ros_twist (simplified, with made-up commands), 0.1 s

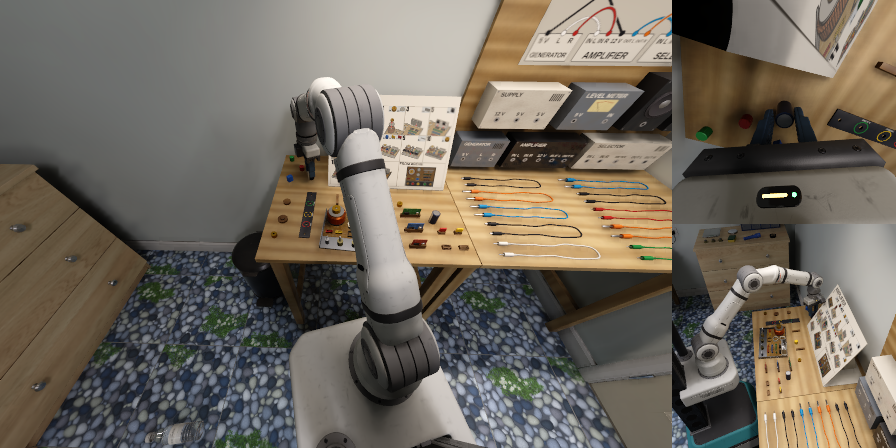R 693 58 33, 0 0 -100, -99 -16 0, 29. Base. Head -14 50. Camera -1 132 552, 62 -15 -77, -24 -97 0

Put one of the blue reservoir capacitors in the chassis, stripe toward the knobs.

twist: {linear: {x: -0.007, y: 0.003, z: -0.006}, angular: {x: 0.00, y: 0.00, z: 0.00}}
gripper: {position: 0.014}
cmd_vel: {linear: {x: 0.000, y: 0.000}, angular: {z: 0.00}}
head: {pan: 0.00, tilt: 0.00}
